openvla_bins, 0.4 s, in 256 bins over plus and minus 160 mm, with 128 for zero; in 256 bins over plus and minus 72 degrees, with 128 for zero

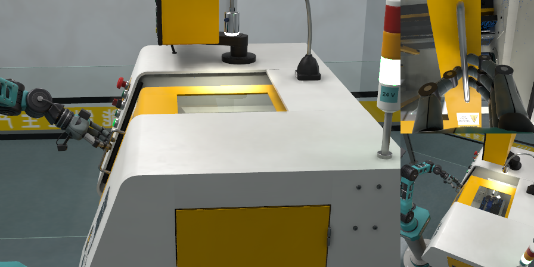R -267 31 1918, 83 51 22, -3 -34 94, 3, tips 0 -12 121, 19 6 122, 0 5 123, -19 3 122. Camera 1871, -1 -94 -35

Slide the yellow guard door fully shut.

126 109 182 128 128 128 0 128 128 128 128 128 128 128 128 128 128 128 128
